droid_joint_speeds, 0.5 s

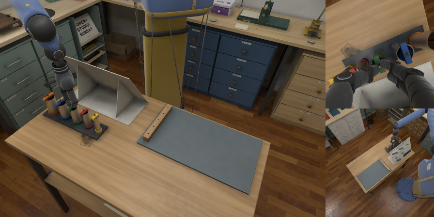R joints 77 90 -101 116 -68 -11 -86, 468 -638 138, 1 0 -100, -94 -33 -1, 8, tips 0 -12 176, 15 10 178, -15 28 178. Torso joints 932. Base. Camera 1317 -474 853, -68 22 -70, 28 96 3

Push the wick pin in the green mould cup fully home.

[0.00, 0.00, 0.00, 0.00, 0.00, 0.00, 0.00, 1.00, 0.000, 0.010, -0.004, 0.000, -0.007, -0.007, 0.000, 0.000, 0.000, 0.000, 0.000, 0.000, 0.000]
